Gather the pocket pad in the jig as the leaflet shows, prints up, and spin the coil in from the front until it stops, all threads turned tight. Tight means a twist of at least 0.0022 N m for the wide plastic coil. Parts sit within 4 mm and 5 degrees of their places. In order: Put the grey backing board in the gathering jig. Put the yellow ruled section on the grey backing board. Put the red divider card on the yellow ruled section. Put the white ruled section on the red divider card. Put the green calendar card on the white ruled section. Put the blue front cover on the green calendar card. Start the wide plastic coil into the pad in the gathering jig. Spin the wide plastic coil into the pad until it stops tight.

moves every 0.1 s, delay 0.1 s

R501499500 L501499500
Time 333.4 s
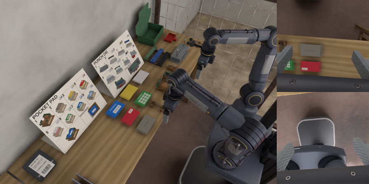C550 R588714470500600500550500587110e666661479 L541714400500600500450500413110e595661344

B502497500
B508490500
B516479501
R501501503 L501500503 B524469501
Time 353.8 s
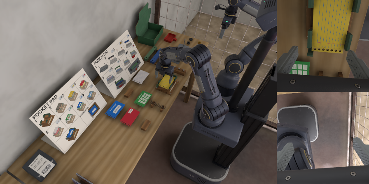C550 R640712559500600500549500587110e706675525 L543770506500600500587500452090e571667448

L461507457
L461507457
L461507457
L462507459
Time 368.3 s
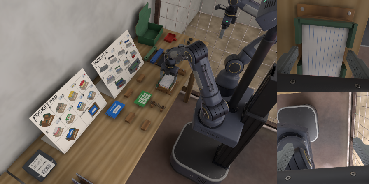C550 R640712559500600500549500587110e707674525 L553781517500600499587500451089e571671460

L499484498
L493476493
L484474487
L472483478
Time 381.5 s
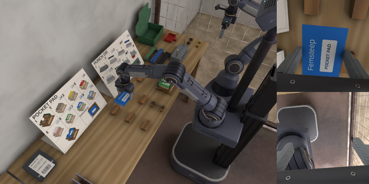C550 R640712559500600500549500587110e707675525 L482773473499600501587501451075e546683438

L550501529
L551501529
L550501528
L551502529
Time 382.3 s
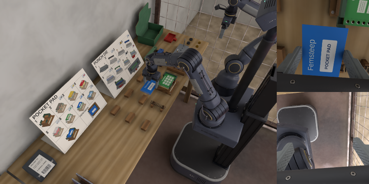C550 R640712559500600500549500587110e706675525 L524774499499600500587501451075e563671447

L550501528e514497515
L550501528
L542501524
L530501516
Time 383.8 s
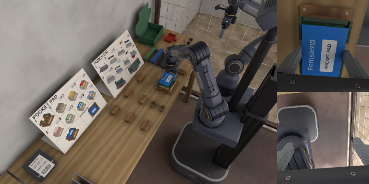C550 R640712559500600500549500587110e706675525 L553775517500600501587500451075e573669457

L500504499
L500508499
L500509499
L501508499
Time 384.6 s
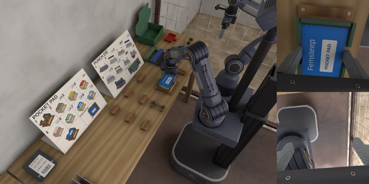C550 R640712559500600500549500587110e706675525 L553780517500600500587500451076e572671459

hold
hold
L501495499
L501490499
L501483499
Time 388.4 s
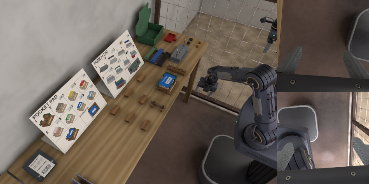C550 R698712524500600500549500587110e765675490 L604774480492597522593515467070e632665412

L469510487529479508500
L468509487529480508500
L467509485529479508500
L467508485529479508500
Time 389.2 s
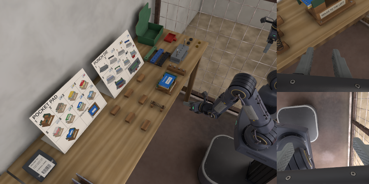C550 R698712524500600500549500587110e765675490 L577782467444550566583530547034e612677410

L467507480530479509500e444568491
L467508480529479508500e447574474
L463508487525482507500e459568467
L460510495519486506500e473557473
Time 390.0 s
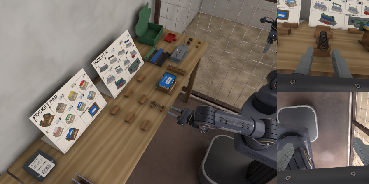C550 R698712524500600500549500587110e765674490 L551789458413500549549500587034e582720400

hold
hold
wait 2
L501499500
L502499501
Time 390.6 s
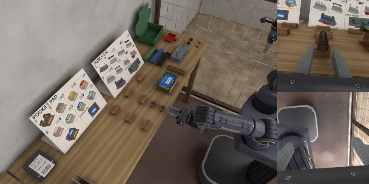C550 R698712524500600500549500587110e765674490 L549790459413500549549500587034e582720400

hold
hold
hold
L494499502
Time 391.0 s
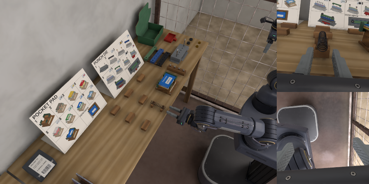C550 R698712524500600500549500587110e765674490 L550790459413500549549500587034e582720401

L488499506
L485499507
L487500507
L491499505
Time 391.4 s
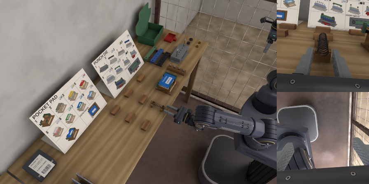C550 R698712524500600500549500587110e765674490 L545790462413500549549500587034e583720401

L497499502
hold
L500499499500499500485
hold
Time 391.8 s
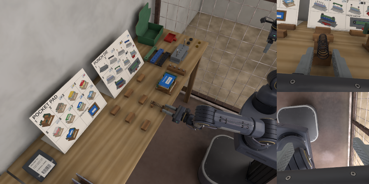C550 R698712524500600500549500587110e765674490 L543790463413500549549500587034e583720401

L501499500500500500500
hold
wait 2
L501499499500500500497
L501493499
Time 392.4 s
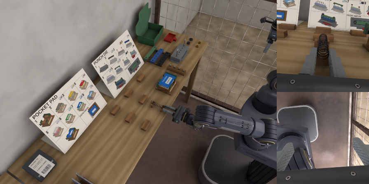C550 R698712524500600500549500587110e765674490 L543790463413500549549500587021e583720401

L502486500
L507479502501500500500e506482501
L516478505503500499500
L529484509505500497500
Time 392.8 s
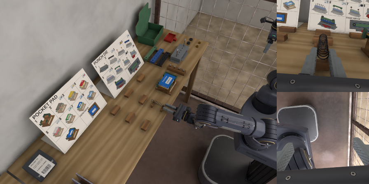C550 R698712524500600500549500587110e765675490 L544785463413500549549499587021e584716401

L540493513507500496500
L547498517508500495500
L548499519509500495500e495527515
L541499523507500497500e496529518
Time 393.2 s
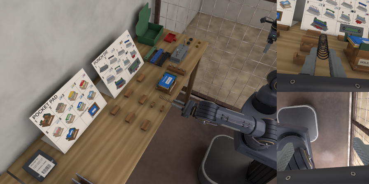C550 R698712524500600500549500587110e765675490 L557781468413500549548490587021e584716405

L533499527505500498500
L522499525
L512499518
L505499509
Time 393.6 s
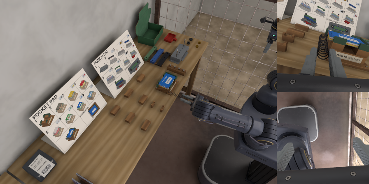C550 R698712524500600500549500587110e765675490 L573781479412500548547480586021e584725414

hold
hold
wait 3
L500500498
hold
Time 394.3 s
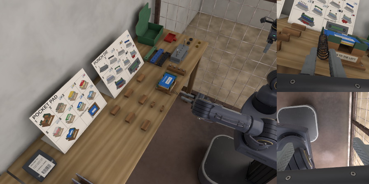C550 R698712524500600500549500587110e765675490 L574781482413500548548481586021e584726416

hold
hold
L499499500499500500500
L496499502
L496498502499500500500
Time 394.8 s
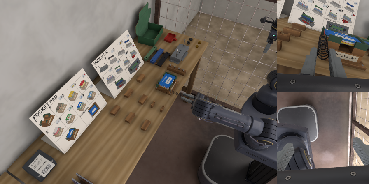C550 R698712524500600500549500587110e765675490 L574781482413500548548481586021e584726415

L497499501
hold
hold
hold
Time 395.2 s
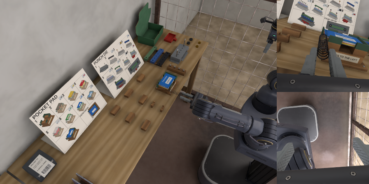C550 R698712524500600500549500587110e765675490 L572781483413501549548482586021e584725415

L500499500479500512500
L500499500458500524500e518473530
L501499501448500530500
L501499500449500530500
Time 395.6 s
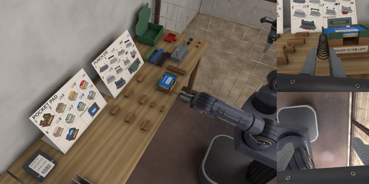C550 R698712524500600500549500587110e765675490 L572781483412501548547526585021e587720421

L500499500447500531500
L500500500447500531500e530478534
L500500500449500530500
L500500499447500530500
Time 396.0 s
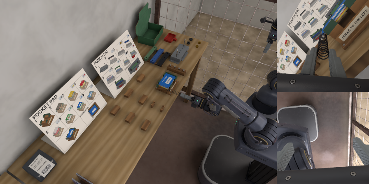C550 R698712524500600500549500587110e765675490 L572781483412499548520591537021e598710435

L500499499447500530500
L500500499448500530500e536490530
L500500499448500530500
L500500499448500530500
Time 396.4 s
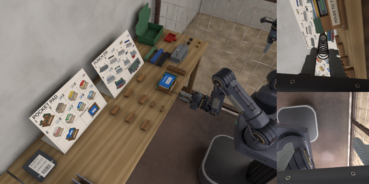C550 R698712524500600500549500587110e765675490 L571781483413499549478590462021e612704448

L500500499447500530500
L500500499447500531500e543502526
L500499499449500530500
L500499499449500530500
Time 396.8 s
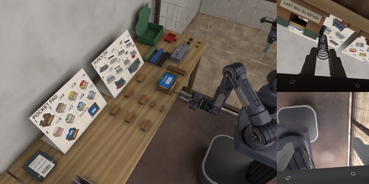C550 R698712524500600500549500587110e765675490 L571781483413499550451523416021e628704459

L500499499448500530500
L500500499448500530500
L500500499448500530500
L500500499449500530500e547523516
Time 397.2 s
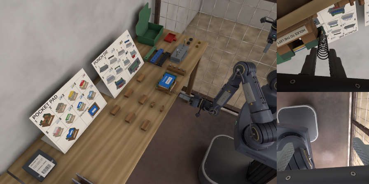C550 R698712525500600500549500587110e765675490 L571781483413500550460440431021e646708468

L500500499448500530500
L500500499448500530500
L500500499449500529500
L500500499448500530500
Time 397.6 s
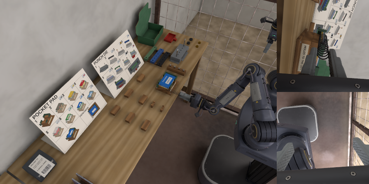C550 R698712525500600500549500587110e765675490 L570781484413501549497400496021e665719474

L500500499448500530500e532532501
L499499499449500529500e518516500
L499499499448500530500e507504500
L500500500451500528500e503504499
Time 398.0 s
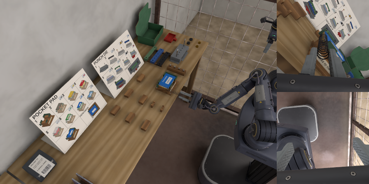C550 R698712524500600500549500587110e765674490 L570780484413501548535432565021e679730475

L500500500469500518500e503502500
hold
hold
hold
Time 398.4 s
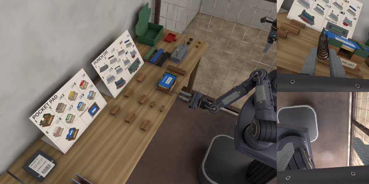C550 R698712524500600500549500587110e765674490 L570781484412501548545469584021e680731475

L500499499500500500508
hold
hold
hold
hold
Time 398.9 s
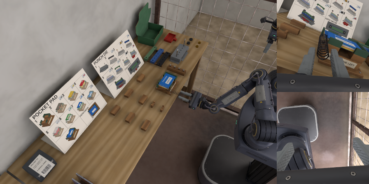C550 R698712524500600500549500587110e765674490 L570781484412501548545469584029e680731475

hold
L500500499504500498500
L500500499521500488500
L500500499540500477500
L499500499550500471500
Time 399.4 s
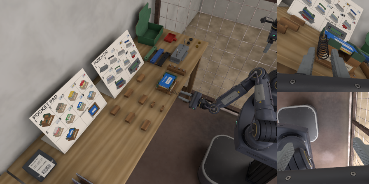C550 R698712524500600500549500587110e765674490 L570781484412501548541449576029e677729475

L499500499552501470500
L499500499553500470500
L500500499552500470500
L500499500552500470500
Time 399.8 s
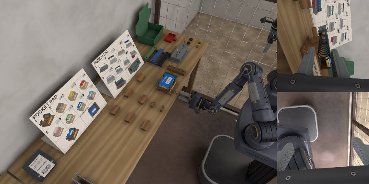C550 R698712524500600500549500587110e765674490 L570781484413501549507401515029e659715473

L500499500552500470500
L499500500552500470500
L499500499552500471500
L500499499551500471500
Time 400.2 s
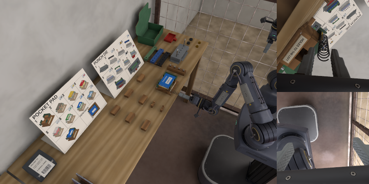C550 R698712524500600500549500587110e765674490 L569781484413500549468423444029e641706466

L500499499552501470500
L500499499551501470500
L500500499551500470500
L500499499552500470500
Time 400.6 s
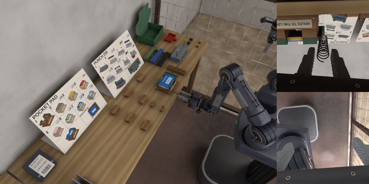C550 R698712524500600500549500587110e765674490 L569781484413500549451499413029e623703456

L500499499552500470500
L499499499552500470500
L500499500553500470500
L500499500553501470500
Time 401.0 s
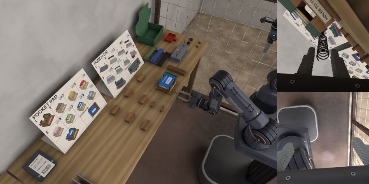C550 R698712524500600500549500587110e765674490 L569781485412500548469576443029e607705444

L500499499551501471500
L500500499551500471500
L500500499551500471500
L500499499553501470500
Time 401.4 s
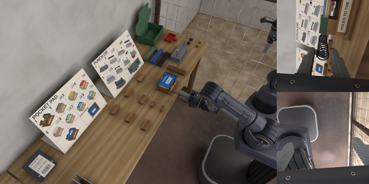C550 R698712524500600500549500587110e765674490 L569781485412500548508599514029e594712431

L500499499552501471500
L500500499552501470500e481530467
L500500500551501471500
L500499500552500470500
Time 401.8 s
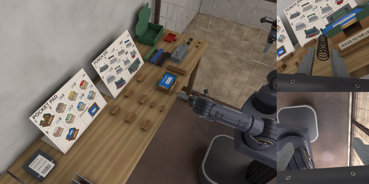C550 R698712524500600500549500587110e765674490 L569781485413500549542552575029e585723416

L500499499552500470500
L500499499552500471500e492541470
L501499499548501473491
L501499499532501482500
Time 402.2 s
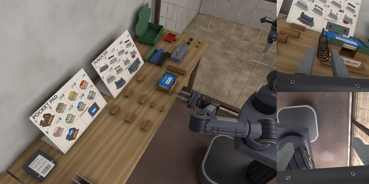C550 R698712524500600500549500587110e765675490 L568781485413500548546469583029e580740403

hold
hold
hold
hold
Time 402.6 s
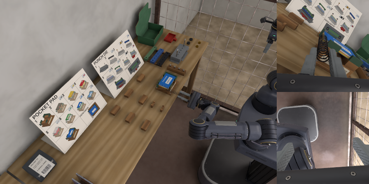C550 R698712524500600500549500587110e765675490 L568781485413500549542449575022e580747398

L500500500497500502500
L500500500479500512500
L500500500460500523500e503463525
L500499500450500529500
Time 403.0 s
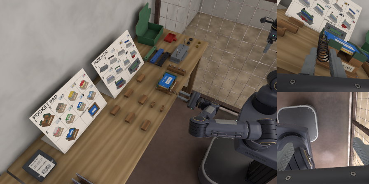C550 R698712524500600500549500587110e765675490 L568781485413500549547469583022e580744400

L500499500448500530500
L500499500448500531500
L500499500448500530500e518463536
L500499500448500530500
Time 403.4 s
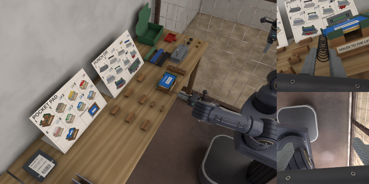C550 R698712524500600500549500587110e765675490 L568781485413500549542553574022e583727413

L500499500448500530500
L500500499449500530500
L500500499449500530500
L500499500448500530500
